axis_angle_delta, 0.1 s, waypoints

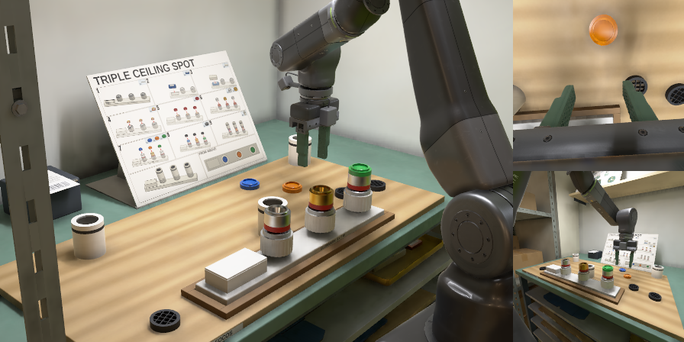R 566 -177 113, 0 0 -100, 9 -100 0, 59. Base. Camera -293 792 574, 68 -64 -36, -68 -73 1

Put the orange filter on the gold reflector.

position: 6.2 -0.7 -4.9; rotation: 0.15 -0.61 0.78 0.6
base: 0.0 0.0 0.0
